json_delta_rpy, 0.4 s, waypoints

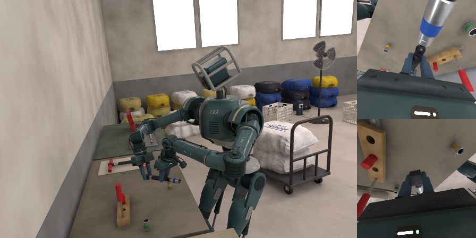R 475 -67 133, -3 29 -96, -97 -24 -4, 26. L 443 57 163, 9 -35 -93, 97 26 0, 20. Base. Camera 920 1096 747, -48 -84 -25, -86 51 -9

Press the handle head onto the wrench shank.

{"right": {"position": {"x": -7.1, "y": 18.6, "z": 5.8}, "rotation": {"roll": 1.7, "pitch": 0.2, "yaw": 1.0}, "grip": 0.00}, "left": {"position": {"x": 2.4, "y": -15.4, "z": -2.2}, "rotation": {"roll": -1.0, "pitch": -0.4, "yaw": 0.1}, "grip": 0.00}, "base": {"forward": -0.1, "left": -0.1, "turn_left": 0.0}}
